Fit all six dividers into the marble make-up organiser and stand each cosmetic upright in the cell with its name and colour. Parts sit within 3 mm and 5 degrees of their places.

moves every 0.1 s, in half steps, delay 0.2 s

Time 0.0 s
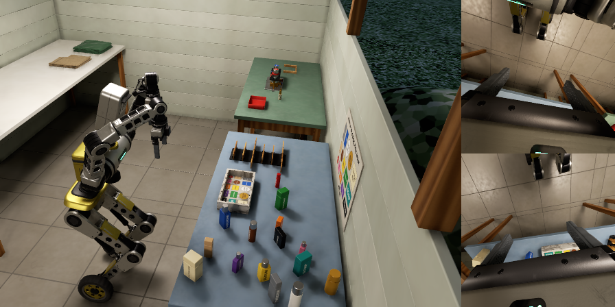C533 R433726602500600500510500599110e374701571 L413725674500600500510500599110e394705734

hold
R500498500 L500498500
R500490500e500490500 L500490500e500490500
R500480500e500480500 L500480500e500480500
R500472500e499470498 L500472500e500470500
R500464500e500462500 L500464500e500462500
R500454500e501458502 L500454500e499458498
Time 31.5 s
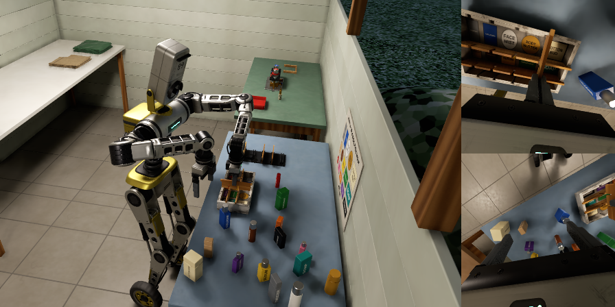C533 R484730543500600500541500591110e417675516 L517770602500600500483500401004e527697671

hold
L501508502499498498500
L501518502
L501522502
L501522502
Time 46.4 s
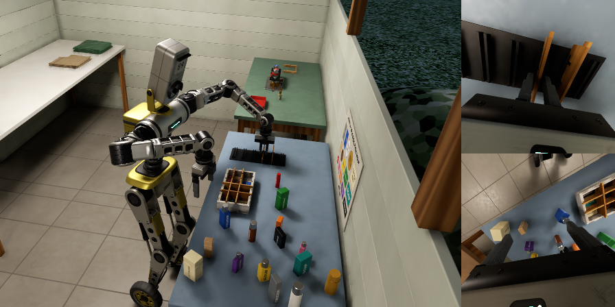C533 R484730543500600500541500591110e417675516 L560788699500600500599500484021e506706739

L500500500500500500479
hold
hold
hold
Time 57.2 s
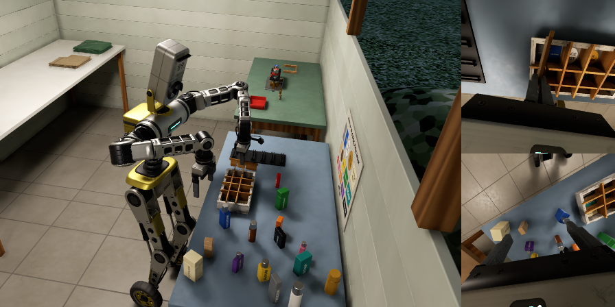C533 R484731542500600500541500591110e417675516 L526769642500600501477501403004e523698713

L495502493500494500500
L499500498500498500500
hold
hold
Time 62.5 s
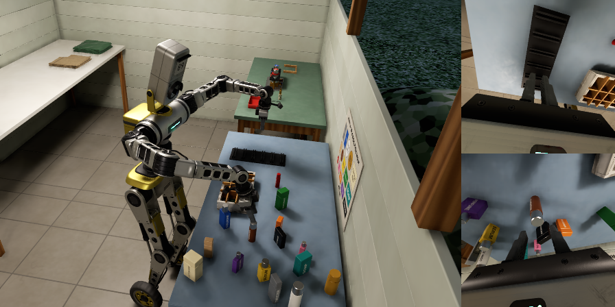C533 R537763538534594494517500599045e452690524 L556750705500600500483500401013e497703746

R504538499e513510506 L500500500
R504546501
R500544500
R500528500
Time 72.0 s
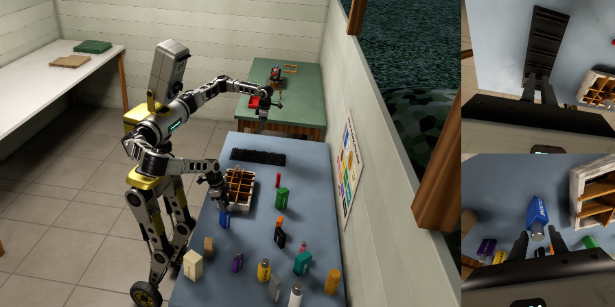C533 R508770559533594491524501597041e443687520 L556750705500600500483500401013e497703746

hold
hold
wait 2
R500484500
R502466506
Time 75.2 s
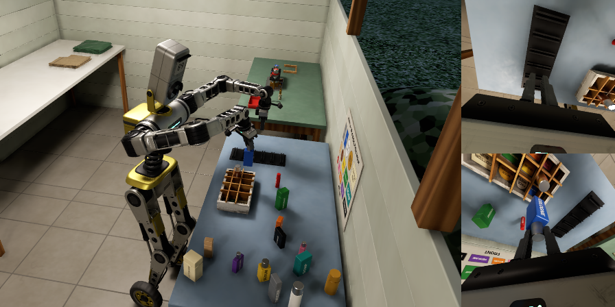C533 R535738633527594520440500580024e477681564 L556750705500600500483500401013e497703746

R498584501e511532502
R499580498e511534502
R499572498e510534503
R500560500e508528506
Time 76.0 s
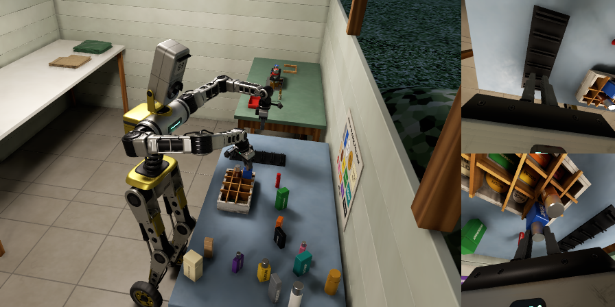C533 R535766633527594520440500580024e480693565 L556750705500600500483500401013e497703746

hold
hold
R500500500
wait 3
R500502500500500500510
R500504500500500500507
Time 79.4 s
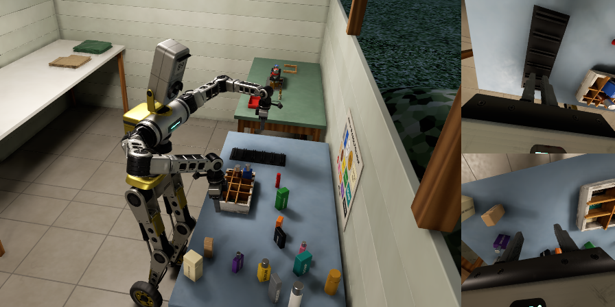C533 R498756540513599498518500598062e424687513 L556750705500600500483500401013e497703746

R451508384501532508500
R453508385503530508500
R454512387503528508500e466534493
R457516394503528508500
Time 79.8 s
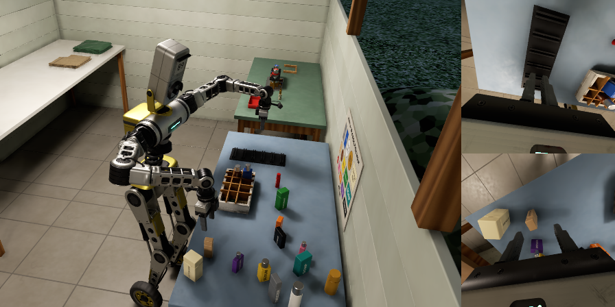C533 R487758514506600498541500591062e412693510 L556750705500600500483500401013e497703746

R463522411502524506500
R475520441501516504500
R486516467501508502500
R494508483498504501500
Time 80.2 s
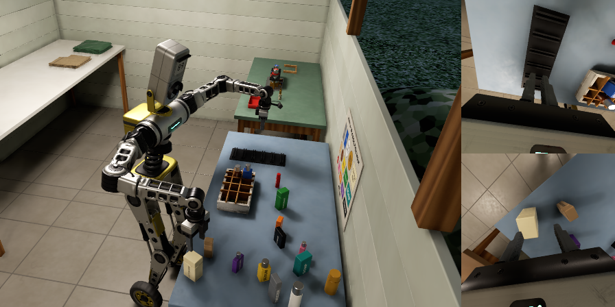C533 R479762493501600500557499582062e409698509 L556750705500600500483500401013e497703746

R498504494498502501500
hold
hold
R502510499500502500500
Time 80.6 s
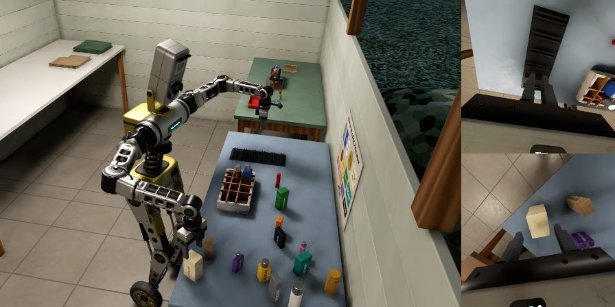C533 R477764490500600500560500580062e409698509 L556750705500600500483500401013e497703746

R502522499
R500538500500502500500
R503548501500502500500
R501542502500502500500
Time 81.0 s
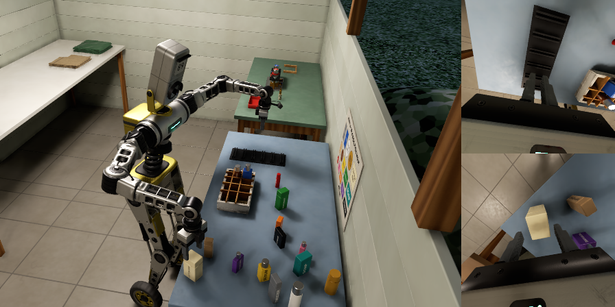C533 R478767490500600500560500580062e409699509 L556750705500600500483500401013e497703746

R500526500
R500512500
hold
hold
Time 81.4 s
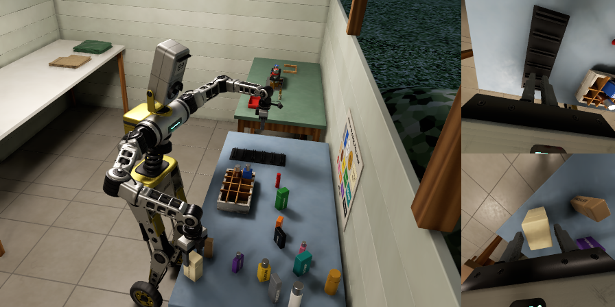C533 R478775490500600500561500579062e411701509 L556750705500600500483500401013e497703746

R500500500500500500470
hold
hold
hold
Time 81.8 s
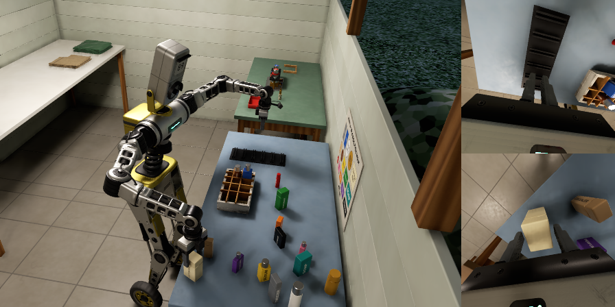C533 R478775490500600500561500579045e411701509 L556750705500600500483500401013e497703746

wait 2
R500486500
R501468502
R509440514500504500500
R514416529500510500500e497472503
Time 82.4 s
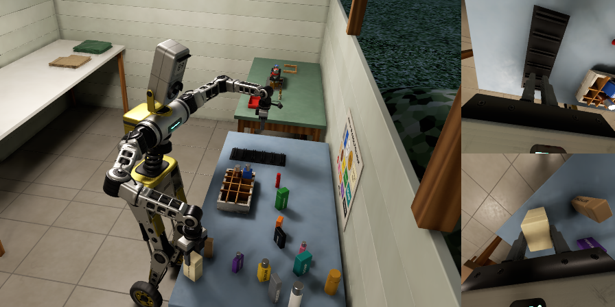C533 R478773490500600500561500579045e410700509 L556750705500600500483500401013e497703746

R521402543500512500500e504464505
R527404554500516500500e513464506
R535430568500520500500
R541458581500524500500
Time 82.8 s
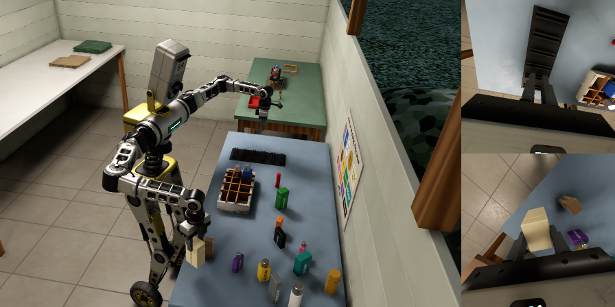C533 R481755497500600500567500574045e411694510 L556750705500600500483500401013e497703746

R546482594500528500500
R551494603502532499500
R552502607502534499500e563474516
R553504604500532500500e569472522
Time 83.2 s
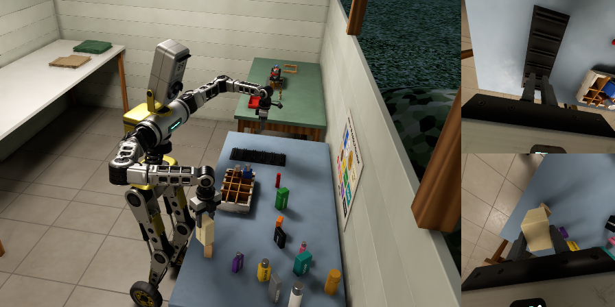C533 R490747516500600499580500560045e420689512 L556750705500600500483500401013e497703746

R553506604500532500500e573476527
R551510605502534499500e574482531
R551510605502534499500e576484537
R551512605500532500500e579488544
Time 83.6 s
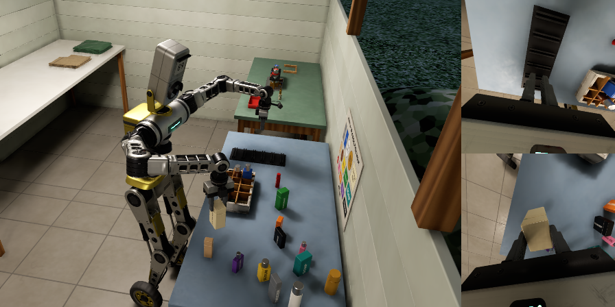C533 R502748539499600500592501538045e436683518 L556750705500600500483500401013e497703746

R551512605499532498500e580490553
R551512605499532498500e578494560
R551512605502532499500e578498566
R553512602502532499500e574500572
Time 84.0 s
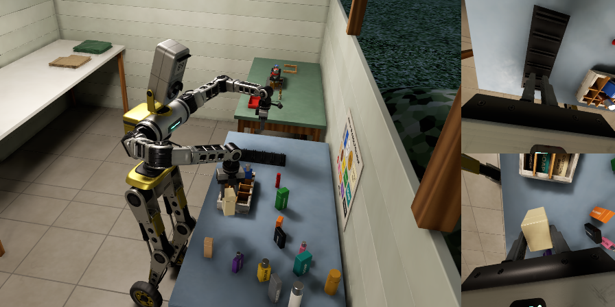C533 R513751562500600500599500514045e454681529 L556750705500600500483500401013e497703746

R548510595500530500500
R542508583499526498500
R529506560499518498500
R517504536500512500500
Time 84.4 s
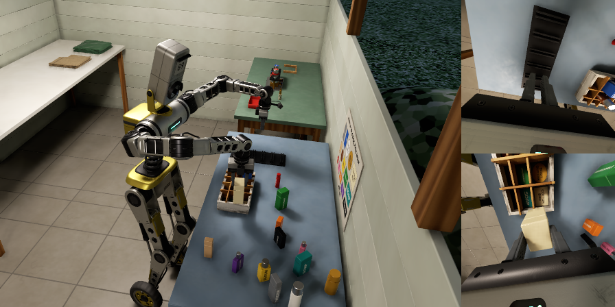C533 R524754584499600500600501491045e468682545 L556750705500600500483500401013e497703746

R508502518
R505500507
hold
hold
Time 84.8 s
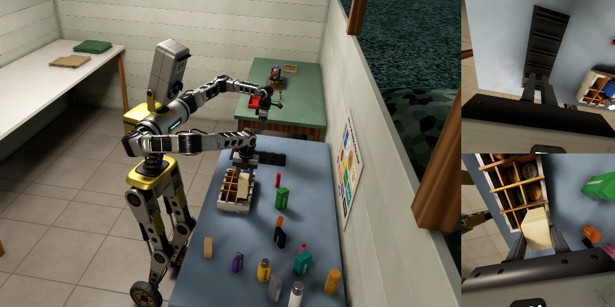C533 R528755591499600500599501484045e472683550 L556750705500600500483500401013e497703746

hold
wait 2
R500508500
R500522500501502497500
R500540500
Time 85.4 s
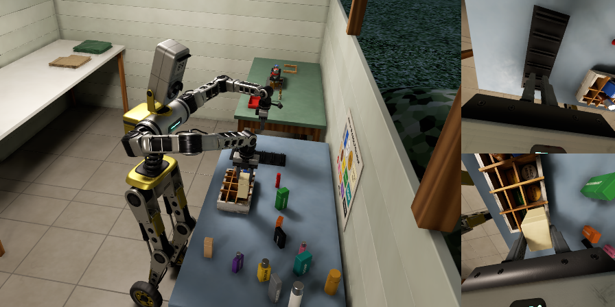C533 R528755591500600500599500484045e472683550 L556750705500600500483500401013e497703746

R499550498500500500500
R500552500
R500546500
R500534500
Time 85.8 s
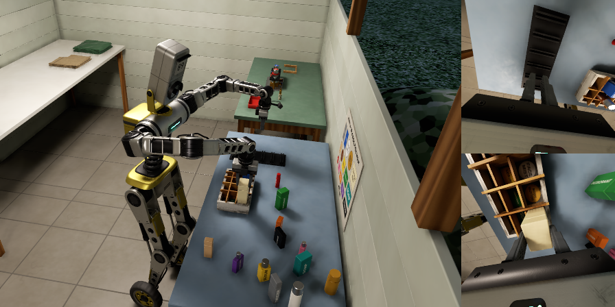C533 R528766591500600500599500483045e473688549 L556750705500600500483500401013e497703746

R500522500
hold
hold
hold
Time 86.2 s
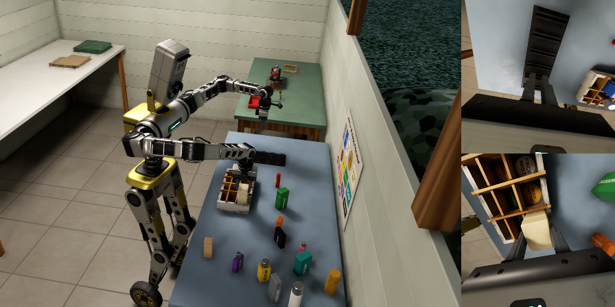C533 R528771591500600500599500483045e474691550 L556750705500600500483500401013e497703746

R500500500
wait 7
R500500500500500500510
R500502500500500500507
hold
R500502500
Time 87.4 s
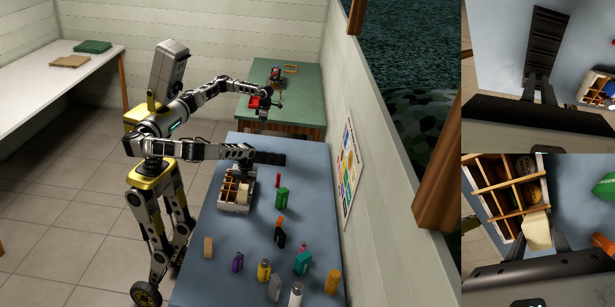C533 R528771591500600500599500483055e474691549 L556750705500600500483500401013e497703746

hold
hold
R498496501
R498484501
R499468496
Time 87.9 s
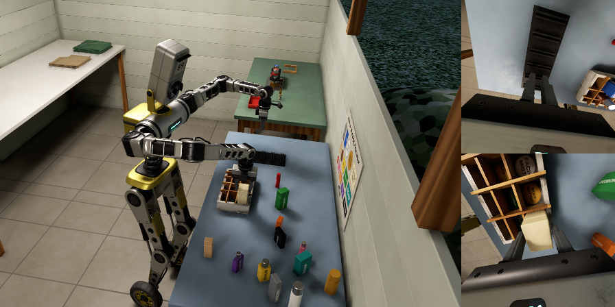C533 R528771591500600500599500483052e474691549 L556750705500600500483500401013e497703746

R492454482504500499500
R482450460506500500497
R467466429508502499500
R455490408512502498500
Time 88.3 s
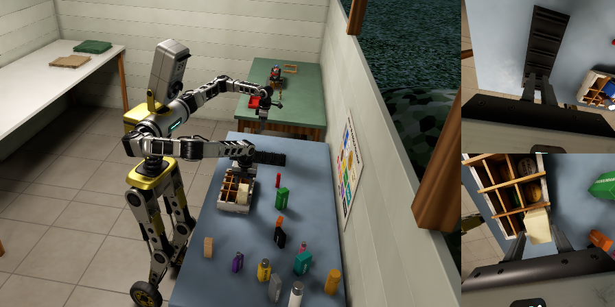C533 R526763588501600502599500483052e470687544 L556750705500600500483500401013e497703746

R449504397514502497500
R449510395515502499500e415512422
R449512395513500500500
R450510394512500498500
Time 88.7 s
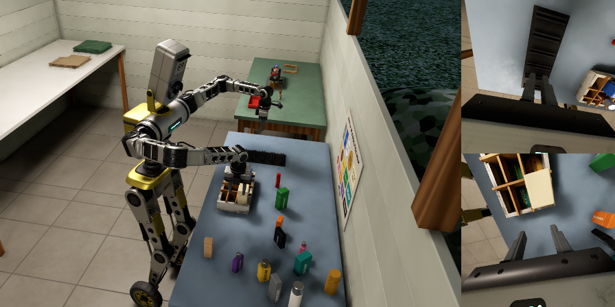C533 R516761568503599511598499482049e452688525 L556750705500600500483500401013e497703746

R450510393514502497500
R448510393514502497500
R448510393512502498500
R450510394513500500500e431518479
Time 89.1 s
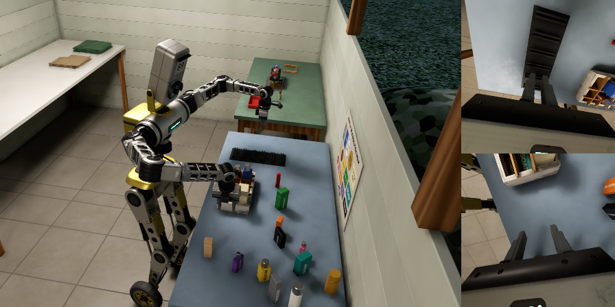C533 R505763545505598521598499481049e433694514 L556750705500600500483500401013e497703746

R453510402513500500500
R460508415510502499500
R470506438508502497500
R482504462504500499500
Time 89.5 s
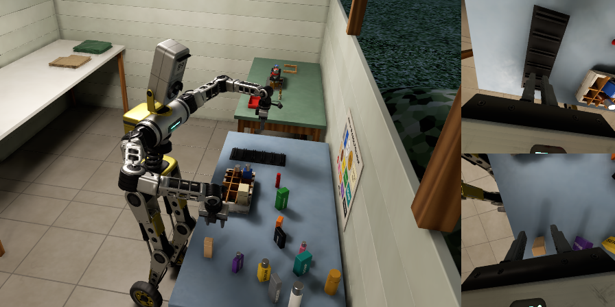C533 R495765523506595531598500480049e420699510 L556750705500600500483500401013e497703746

R492502482
R497500492
R499500498500500500500
hold
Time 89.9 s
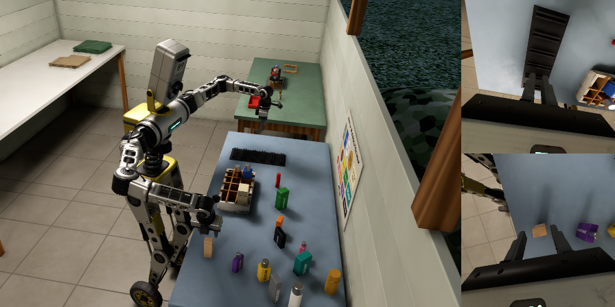C533 R491766515507594533598500480049e418700510 L556750705500600500483500401013e497703746

hold
hold
R503510501
R503522501
R503538501
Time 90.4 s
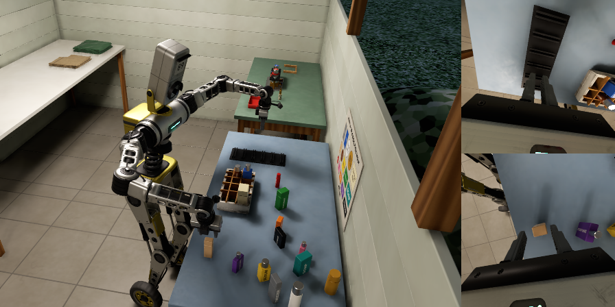C533 R491766515507594533598500480049e418700510 L556750705500600500483500401013e497703746

R500548500
R500542500
R500528500
R500514500
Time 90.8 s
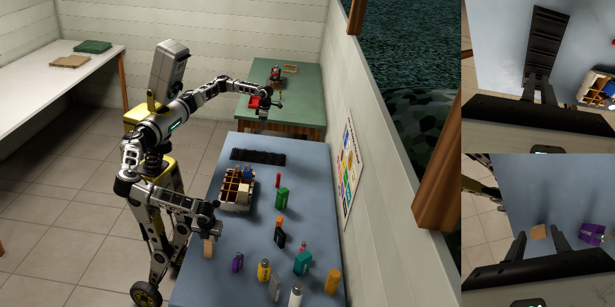C533 R491775515507594533598500480049e420703510 L556750705500600500483500401013e497703746

hold
hold
R500500500500500500471
hold
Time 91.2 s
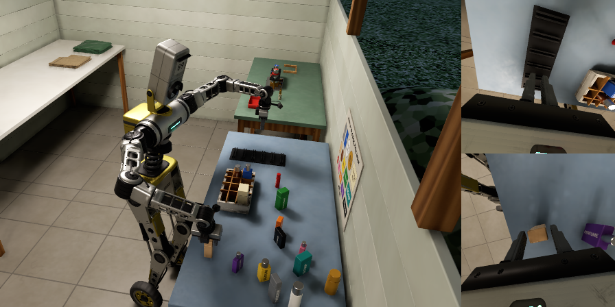C533 R491777515507594533598500480049e420704510 L556750705500600500483500401013e497703746

hold
hold
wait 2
R500486500
R503472508
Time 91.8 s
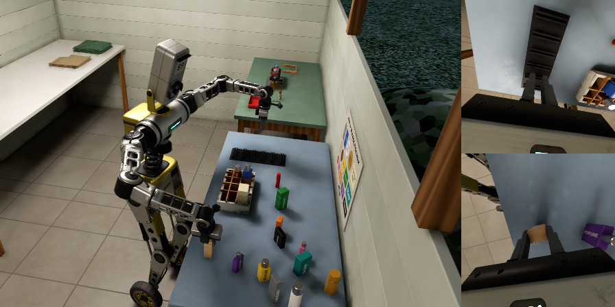C533 R491777515507594533598500480033e420704510 L556750705500600500483500401013e497703746

R511462545e503480501
R521462586e514474504
R528464611500498500500
R530468621
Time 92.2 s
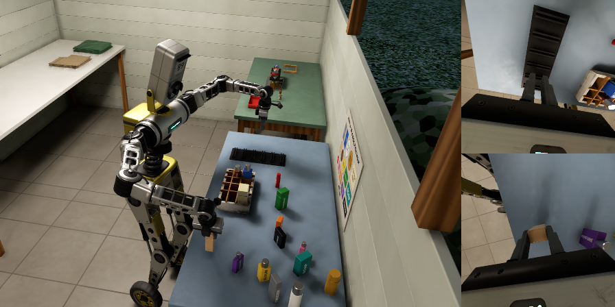C533 R494770525507594533598500480033e421700510 L556750705500600500483500401013e497703746

R530470621
R529470619e550474516
R528468617e559472522
R529468615500498500500e562472527
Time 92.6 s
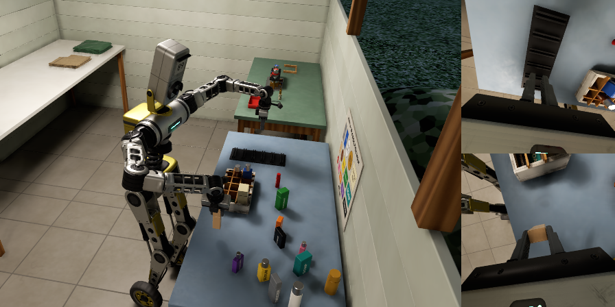C533 R500764551507594533598500481033e429695512 L556750705500600500483500401013e497703746

R529470615e567470534
R528470615
R528468617
R529470615
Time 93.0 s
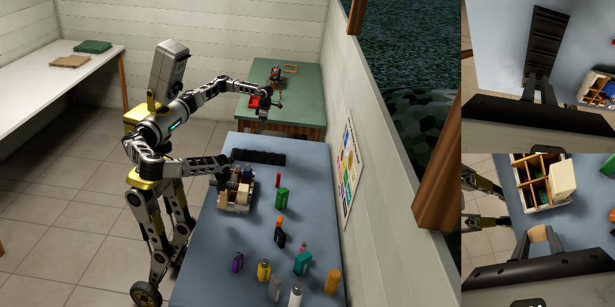C533 R506757577506594533598500481033e444689520 L556750705500600500483500401013e497703746

R529470615502498499500e571474564
R528470615e567474570
R529468615e563476578
R530468617e559480583
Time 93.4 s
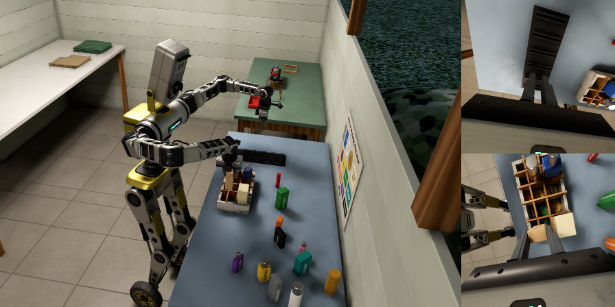C533 R513750602506594533598500482033e460683534 L556750705500600500483500401013e497703746

R529470615e554484589
R528472615e549490591
R527480609e543496593
R524490600500498500500e535504587
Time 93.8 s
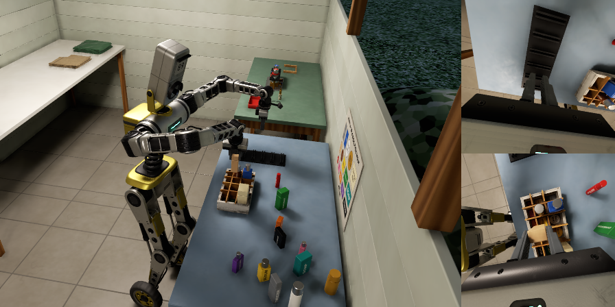C533 R519744628506594533598500482033e472680553 L556750705500600500483500401013e497703746

R517496572e523506566
R511498545e512504540
R507498521
R503500508
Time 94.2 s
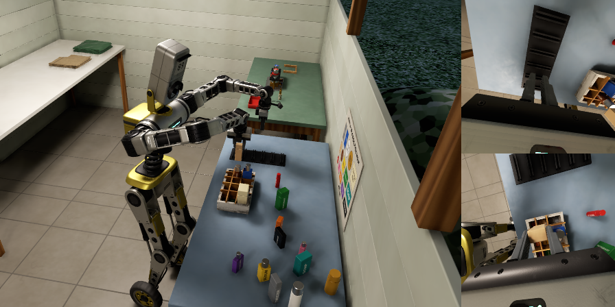C533 R523742644505594533599500483033e478680569 L556750705500600500483500401013e497703746

hold
R500500500
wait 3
R502512499
R504530499
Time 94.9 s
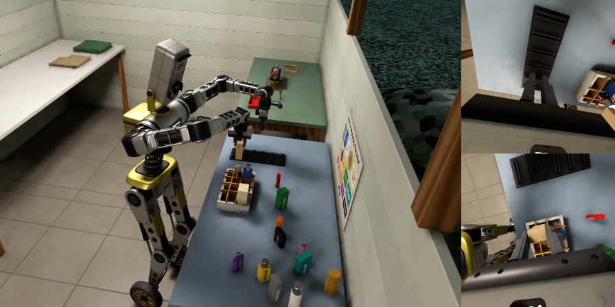C533 R523742646505594533599500483033e478681570 L556750705500600500483500401013e497703746

R504558499
R502578499
R500584500
R500580500
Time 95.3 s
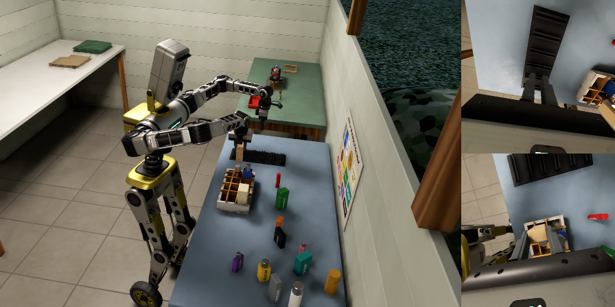C533 R524751645505594533599500483033e480686570 L556750705500600500483500401013e497703746

R500572500
R499562498
R499544498
R500528500
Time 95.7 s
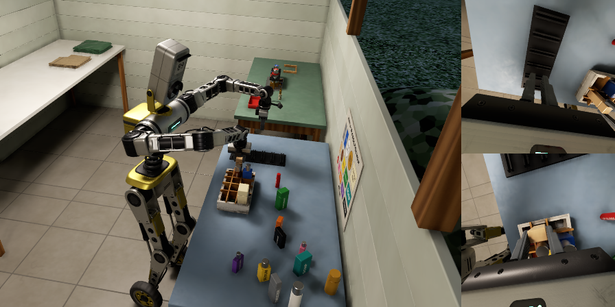C533 R524768645505594533599500483033e482695571 L556750705500600500483500401013e497703746

hold
R500506500
hold
R500506500500500500500
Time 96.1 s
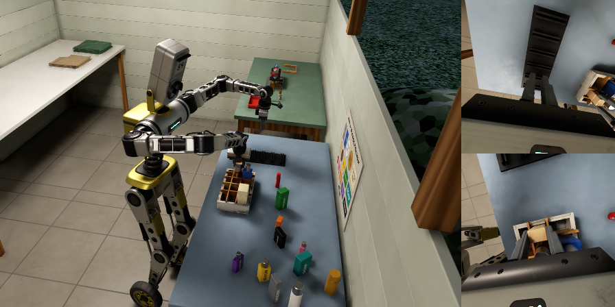C533 R524773645506594533599500483033e482696571 L556750705500600500483500401013e497703746

hold
R500500500
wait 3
R500500500500500500510
R500502500500500500507
R500504500
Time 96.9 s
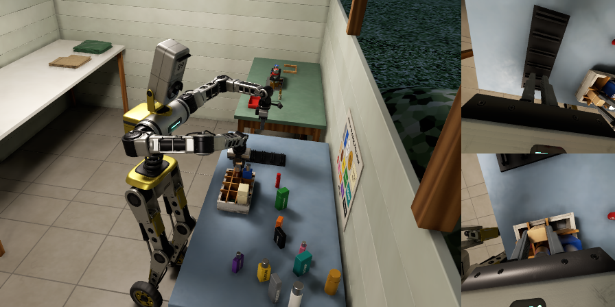C533 R524773645506594534599500483041e482696571 L556750705500600500483500401013e497703746

hold
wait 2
R501498502
R500486500
R499472498
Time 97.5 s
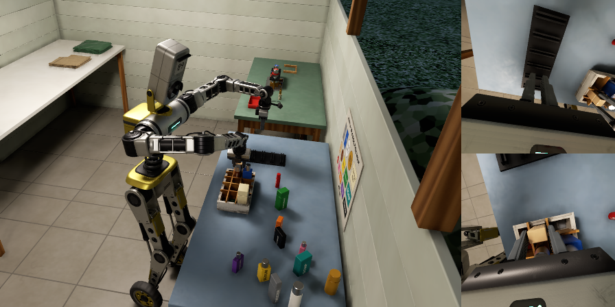C533 R524773645506594534599500483040e482697571 L556750705500600500483500401013e497703746

R499446485498498501500
R500422468496494501494
R498428435492486501500
R494454403487478500500
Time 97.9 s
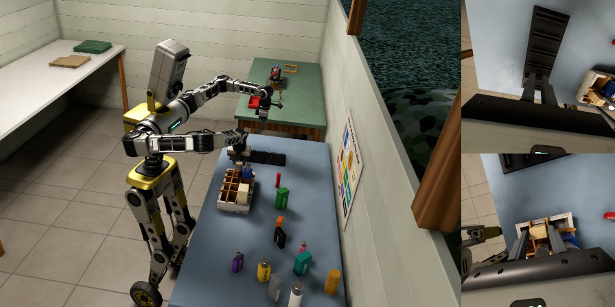C533 R524765643505594533599500484040e480691568 L556750705500600500483500401013e497703746

R495482383484474501500
R494502375482474502500
R495512370481472500500e471494440
R495512370483472500500e469496443
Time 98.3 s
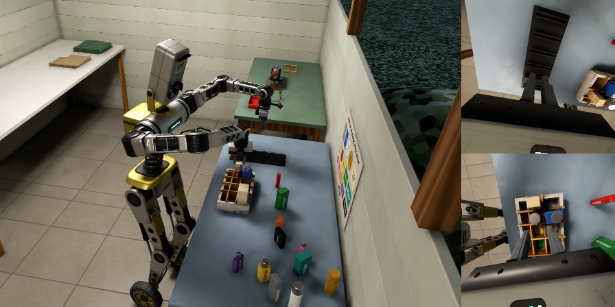C533 R523756621500597523600499501034e475687554 L556750705500600500483500401013e497703746

R495510370482472498500e466496444
R495512370482472496500e464498447
R498512372482472496500e464498451
R498512372482472496500
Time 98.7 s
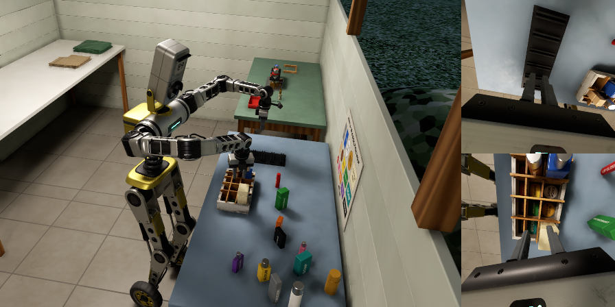C533 R522759593498599510598499522034e467686541 L556750705500600500483500401013e497703746

R498510372483474495500
R498512372483474493500
R498512372485472493500
R500510373484472491500e455504461
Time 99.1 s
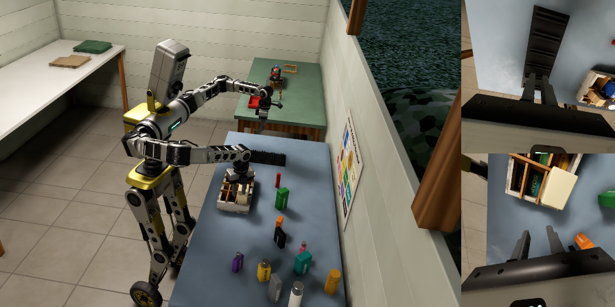C533 R521761565501600498591500542034e458687531 L556750705500600500483500401013e497703746

R500510373484472491500e453506463
R500510373484472491500e454510465
R500512373485472488500e455514467
R501510375487472488500
